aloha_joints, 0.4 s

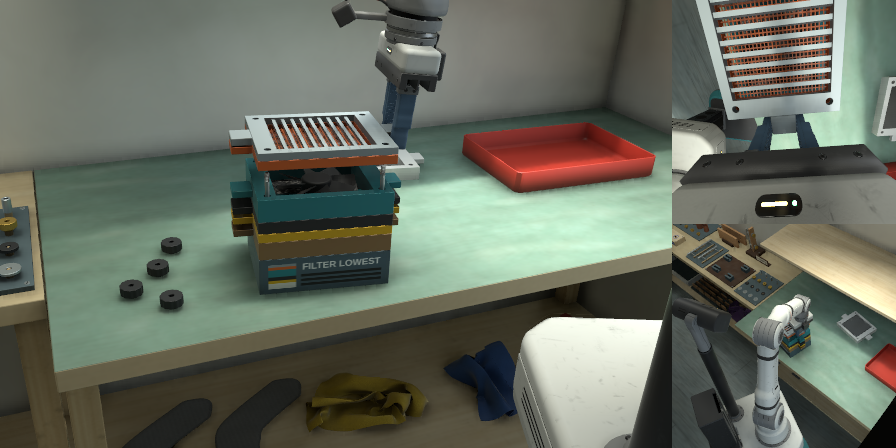R joints -47 13 111 7 52 120, 365 354 984, -3 10 -99, 97 22 -1, 31. Torso joints 435. Camera -539 426 1302, 90 0 -45, 1 -100 3
[-0.816, 0.232, 1.943, 0.116, 0.914, 2.092, 0.29, 0.435]

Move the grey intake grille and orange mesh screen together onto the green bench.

[-0.693, 0.122, 1.994, 0.122, 0.984, 1.973, 0.00, 0.435]
